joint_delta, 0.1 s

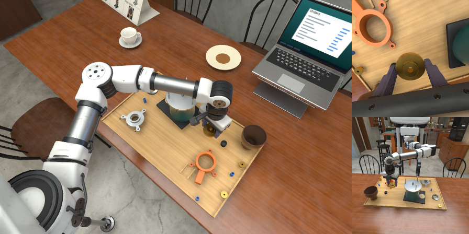R joints -38 95 91 101 85 88 126, 735 -117 835, 0 0 -100, 17 99 0, 57. Torso joints 557. Base. Camera 385 -250 1537, 38 34 -86, 64 -77 -2

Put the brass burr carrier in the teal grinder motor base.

R485538456489454538510489 B500500500
